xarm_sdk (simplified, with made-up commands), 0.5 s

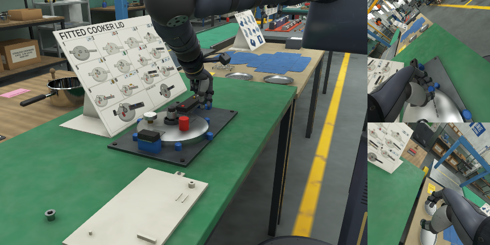R 419 -436 312, 0 0 -100, 100 0 0, 40, tips 15 19 124, 24 75 125, 6 74 125, -10 40 66, -21 39 60. L 386 153 91, -1 0 -100, -23 97 0, 9, tips 15 -34 124, 25 -58 125, 6 -58 124, -10 -43 56, -22 -42 51. Camera -139 1005 457, 53 -75 -39, -82 -58 -1
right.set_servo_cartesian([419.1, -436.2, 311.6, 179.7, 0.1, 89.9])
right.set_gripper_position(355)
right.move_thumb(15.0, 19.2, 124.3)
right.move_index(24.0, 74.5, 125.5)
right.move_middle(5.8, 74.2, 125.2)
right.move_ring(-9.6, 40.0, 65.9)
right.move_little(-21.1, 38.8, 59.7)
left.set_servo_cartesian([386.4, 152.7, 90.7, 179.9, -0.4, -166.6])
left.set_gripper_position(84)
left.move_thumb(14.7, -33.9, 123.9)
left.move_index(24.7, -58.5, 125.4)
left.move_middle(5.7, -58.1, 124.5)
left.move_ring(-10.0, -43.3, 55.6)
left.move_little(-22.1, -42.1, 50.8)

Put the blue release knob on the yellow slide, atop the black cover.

right.set_servo_cartesian([419.1, -436.4, 311.6, 179.8, 0.0, 90.0])
right.set_gripper_position(360)
right.move_thumb(15.2, 18.8, 124.3)
right.move_ring(-9.7, 40.0, 65.4)
right.move_little(-20.8, 38.8, 59.7)
left.set_servo_cartesian([466.4, 84.6, 112.4, 180.2, 0.1, -153.7])
left.set_gripper_position(0)
left.move_thumb(16.7, -47.8, 119.4)
left.move_index(22.6, -49.6, 122.4)
left.move_middle(5.5, -52.5, 121.9)
left.move_ring(-10.1, -43.5, 55.5)
left.move_little(-21.7, -42.1, 50.7)
